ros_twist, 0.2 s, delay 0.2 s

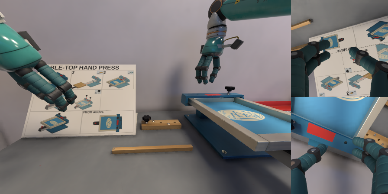R 589 -281 1026, 0 0 -100, -44 90 0, 46, tips 0 -32 146, 12 31 147, -12 31 147. L 431 193 996, 46 -11 -88, 36 93 7, 34, tips 0 26 145, 12 -25 146, -12 -25 146. Base. Camera 201 -5 1071, 96 -5 -29, -5 -100 0

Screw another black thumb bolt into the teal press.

right_twist: {linear: {x: -0.013, y: 0.229, z: -0.018}, angular: {x: -0.03, y: -0.01, z: 1.03}}
right_gripper: {position: 0.046}
right_thumb: {thumb_x: 0.000, thumb_y: 0.000, thumb_z: 0.000}
right_index: {index_x: 0.000, index_y: 0.000, index_z: 0.000}
right_middle: {middle_x: 0.000, middle_y: 0.000, middle_z: 0.000}
left_twist: {linear: {x: 0.000, y: 0.000, z: 0.000}, angular: {x: 0.00, y: 0.00, z: 0.00}}
left_gripper: {position: 0.034}
left_thumb: {thumb_x: 0.000, thumb_y: 0.000, thumb_z: 0.000}
left_index: {index_x: 0.000, index_y: 0.000, index_z: 0.000}
left_middle: {middle_x: 0.000, middle_y: 0.000, middle_z: 0.000}
cmd_vel: {linear: {x: 0.000, y: 0.000}, angular: {z: 0.00}}
